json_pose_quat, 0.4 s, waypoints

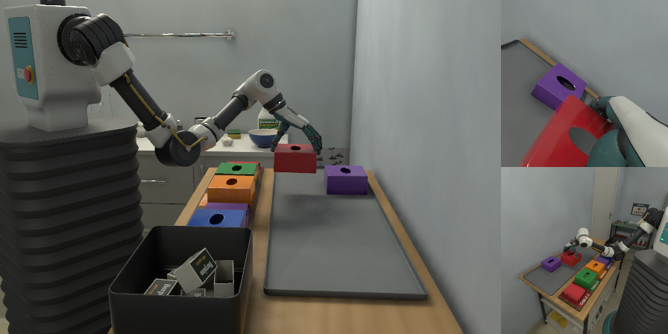R 518 -382 146, 0 0 -100, 64 -77 0, 96, tips 16 -20 119, 21 113 120, 4 112 123, -12 112 119, -28 104 102. Base. Camera -548 -1254 486, 68 68 -28, 71 -71 -1
{"arm": {"position": [0.518, -0.382, 0.146], "rotation": [0.002, -0.940, -0.340, 0.000], "gripper": 0.096, "thumb": [0.016, -0.020, 0.119], "index": [0.021, 0.113, 0.120], "middle": [0.004, 0.112, 0.123], "ring": [-0.012, 0.112, 0.119], "little": [-0.028, 0.104, 0.102]}, "base": [0.000, 0.000, 0.000]}

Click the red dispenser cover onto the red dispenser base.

{"arm": {"position": [0.517, -0.384, 0.146], "thumb": [0.012, 0.005, 0.124], "index": [0.021, 0.095, 0.126], "middle": [0.005, 0.100, 0.125], "ring": [-0.012, 0.106, 0.121]}, "base": [0.004, 0.034, 0.000]}
